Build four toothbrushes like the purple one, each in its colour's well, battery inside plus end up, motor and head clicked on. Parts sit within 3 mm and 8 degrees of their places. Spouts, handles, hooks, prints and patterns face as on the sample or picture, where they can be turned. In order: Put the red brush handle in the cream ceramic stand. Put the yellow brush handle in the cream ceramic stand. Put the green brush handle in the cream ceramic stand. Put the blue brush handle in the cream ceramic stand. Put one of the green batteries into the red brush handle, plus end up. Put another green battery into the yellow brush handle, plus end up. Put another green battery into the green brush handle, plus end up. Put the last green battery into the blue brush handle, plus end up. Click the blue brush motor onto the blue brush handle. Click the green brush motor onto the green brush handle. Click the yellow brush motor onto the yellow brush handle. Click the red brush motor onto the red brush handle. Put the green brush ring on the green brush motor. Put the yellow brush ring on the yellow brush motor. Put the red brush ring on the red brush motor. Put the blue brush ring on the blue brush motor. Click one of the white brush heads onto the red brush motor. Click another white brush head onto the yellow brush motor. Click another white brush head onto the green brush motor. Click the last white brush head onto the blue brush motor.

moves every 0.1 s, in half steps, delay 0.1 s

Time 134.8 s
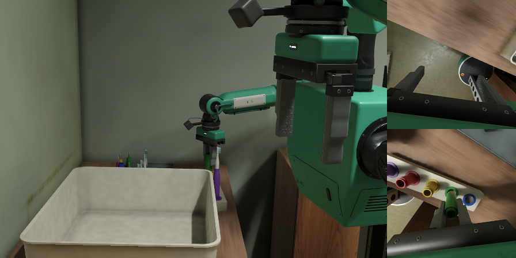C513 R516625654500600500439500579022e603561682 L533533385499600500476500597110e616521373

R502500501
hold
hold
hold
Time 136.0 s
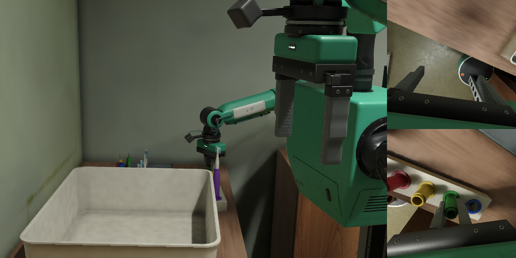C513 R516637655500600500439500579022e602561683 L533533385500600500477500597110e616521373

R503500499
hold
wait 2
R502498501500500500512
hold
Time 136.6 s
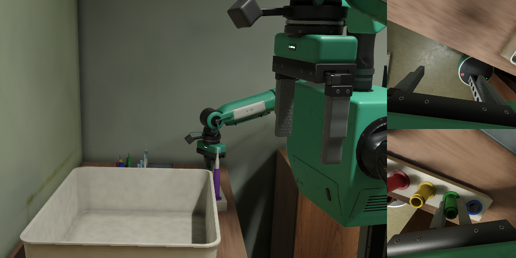C513 R516638655500600500439500579022e602560683 L533533385500600500476500597110e616521373

hold
R503500499
R503486499
R502462501
R497434501e507502500
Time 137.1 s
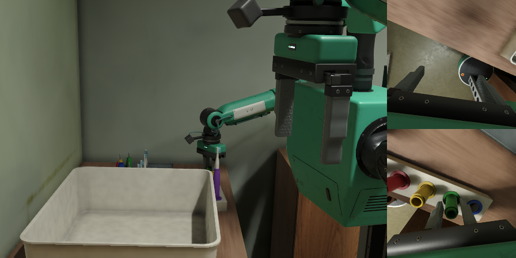C513 R516637655500600500439500579034e602560683 L533533385500600500476500597110e616521373

R490412501e502506501
R468410502e474504508
R438426506e435504514
R413452508e410502517
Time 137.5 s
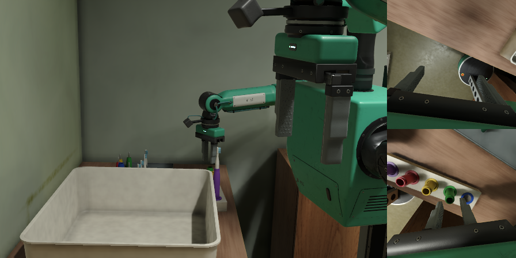C513 R513621655500600500439500579034e602561683 L533533385499600500476500597110e616520373

R400476510e398500513
R396492509e392498509
R396502509e396498502
R396510509
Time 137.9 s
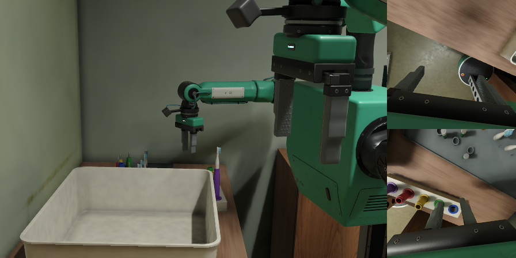C513 R496614657500600500439501579034e581561686 L533533385500600500477500597110e615520373

R398516510
R398520510
R399522508
R399524508501500503503
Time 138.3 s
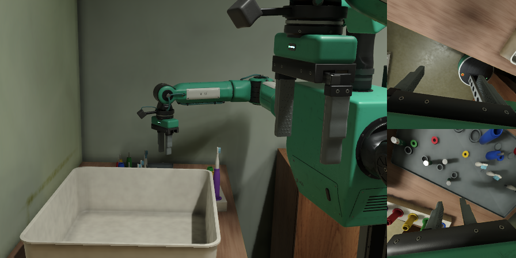C513 R471617660501600500439501579034e560560684 L533533385500600500476500597110e616521373

R398524510
R398522510
R399522508
R410520509e413502459 Le497498501
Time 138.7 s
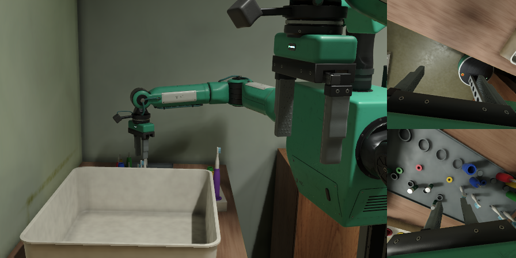C513 R450622662500600499439501579037e540562679 L533533385499600500476500597110e616521373

R430516507
R456506506
R484502504
hold
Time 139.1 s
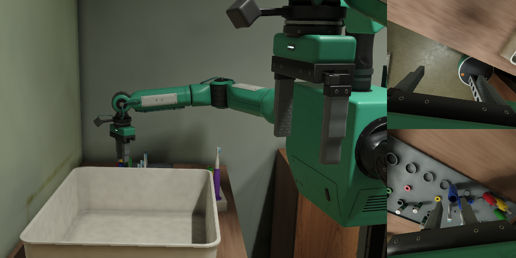C513 R435625663500600499439501579037e526562672 L533533385500600500476500597110e616521373

hold
hold
R500526500
R500552500
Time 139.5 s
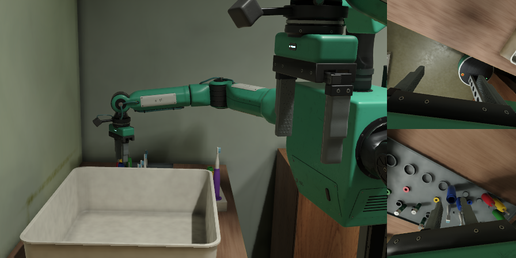C513 R434626664500600500439500579037e526562672 L533533385499600500476500597110e616521373

R501562498
R501550498500500500500
R503528499
hold
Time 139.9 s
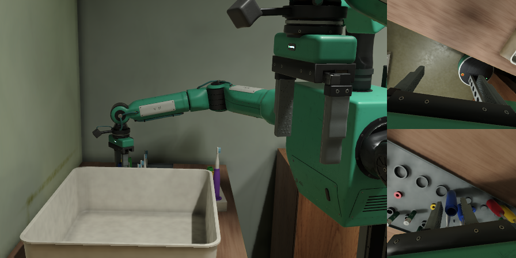C513 R433637664500600500439500579037e524565671 L533533385500600500476500597110e616521373

hold
R503496499500500500480
hold
hold
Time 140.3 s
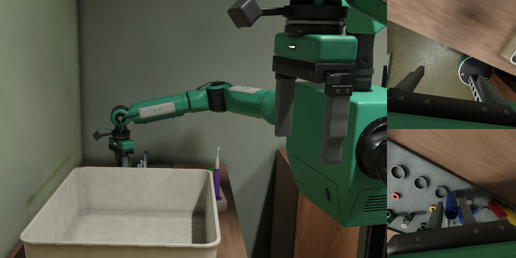C513 R433638664500600500439500579023e524565671 L533533385500600500476500597110e616521373

hold
R502496501500500500494
R502484501
R503466499
R515446495
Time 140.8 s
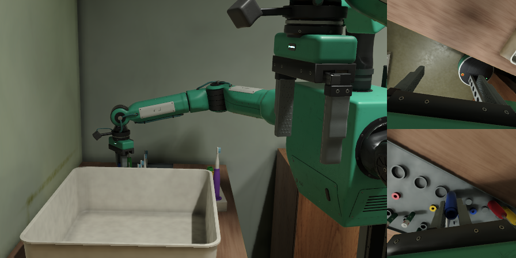C513 R433638664500600500439500579022e524565671 L533533385500600500476500597110e616521373

R531436491
R564442483
R596458477
R614470478
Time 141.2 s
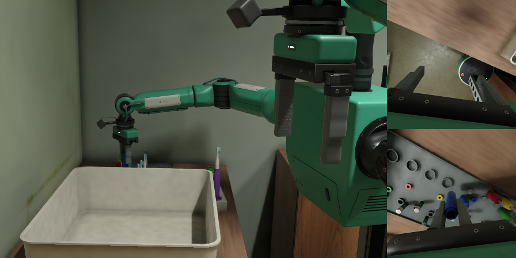C513 R440626662500600500439500579022e532562675 L533533385500600500476500597110e616521373

R617478485
R618488499
R618498511
R620502519e611500521 Le497498501
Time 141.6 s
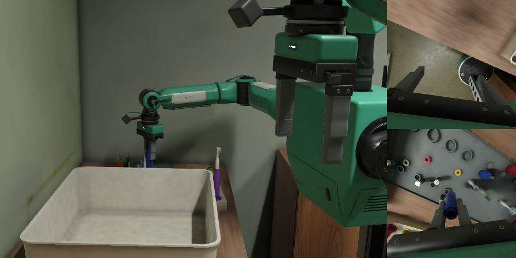C513 R463621658499600500439499579022e553561683 L533533385500600500476500597110e616521373

R619506524
R617508527
R617508527e615494500
R615506526e617496492
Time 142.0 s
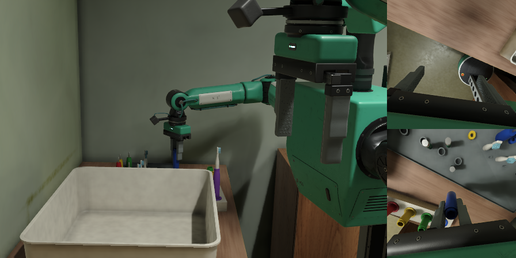C513 R488623663500600500439500579022e577560686 L533533385500600500476500597110e616521373

R611506526e614496485
R594506522e595498483
R571504515
R537502509
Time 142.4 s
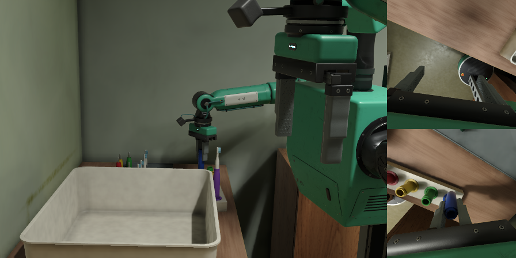C513 R510624668500600500439500579022e601559683 L533533385499600500476500597110e616520373

hold
hold
hold
R500514500
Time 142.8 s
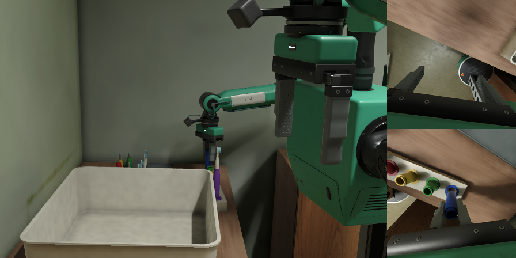C513 R515625669500600500439500579022e606559681 L533533385500600500476500597110e616520373

R499532502
R499540502
R500536500
R502536501e492506502
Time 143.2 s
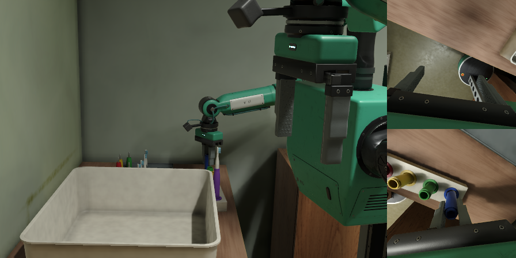C513 R514631669500600500439500579022e604558682 L533533385499600500476500597110e616520373

R503536499e492508502
R503524499
hold
hold
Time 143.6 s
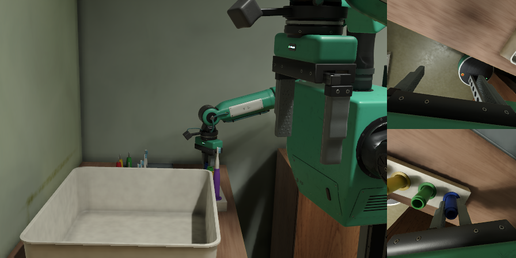C513 R514637669500600500439500579022e603559682 L533533385500600500476500597110e616520373

R502500501500500500512
hold
hold
hold
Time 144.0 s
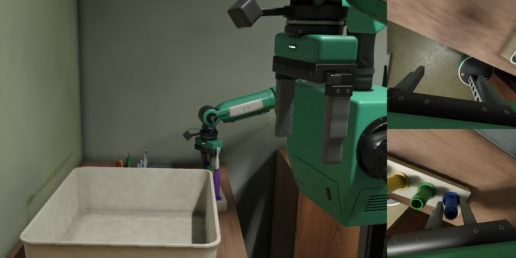C513 R514638669500600500439500579034e603559682 L533533385500600500476500597110e616520373

R503492499
R501468498
R499440497
R487418487500496500500e497500501
